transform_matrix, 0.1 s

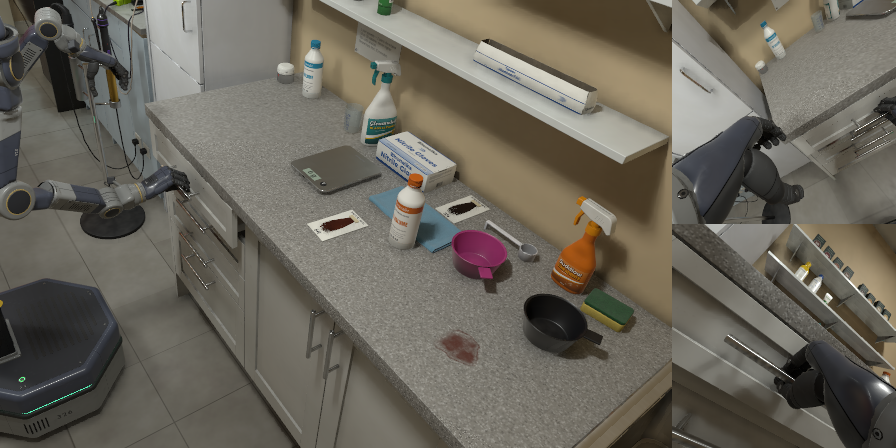R 502 -161 782, 82 1 -57, 57 1 82, 0, tips 15 46 122, 21 50 124, 5 46 122, -11 43 120, -27 49 108. L 400 105 1001, 5 -9 -99, -100 -1 -5, 72, tips 15 -3 124, 21 -90 125, 4 -90 125, -12 -91 121, -28 -92 108. Base. Camera -45 -1511 1797, 52 59 -62, 80 -59 10
right matrix: -0.012 0.572 0.820 0.502 1.000 0.010 0.008 -0.161 -0.004 0.820 -0.573 0.782; gripper: 0.000; thumb: 0.015 0.046 0.122; index: 0.021 0.050 0.124; middle: 0.005 0.046 0.122; ring: -0.011 0.043 0.120; little: -0.027 0.049 0.108
left matrix: 0.005 -0.999 0.050 0.400 -0.996 -0.009 -0.090 0.105 0.091 -0.049 -0.995 1.001; gripper: 0.072; thumb: 0.015 -0.003 0.124; index: 0.021 -0.090 0.125; middle: 0.004 -0.090 0.125; ring: -0.012 -0.091 0.121; little: -0.028 -0.092 0.108
base: 0.000 0.000 0.000

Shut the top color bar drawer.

right matrix: -0.010 0.574 0.819 0.521 1.000 0.008 0.006 -0.161 -0.003 0.819 -0.574 0.785; gripper: 0.001; thumb: 0.019 0.072 0.107; index: 0.019 0.034 0.116; middle: 0.005 0.042 0.120; little: -0.026 0.048 0.108
left matrix: 0.005 -0.999 0.050 0.400 -0.996 -0.009 -0.091 0.105 0.091 -0.050 -0.995 1.001; gripper: 0.073; middle: 0.004 -0.091 0.125; ring: -0.012 -0.090 0.122
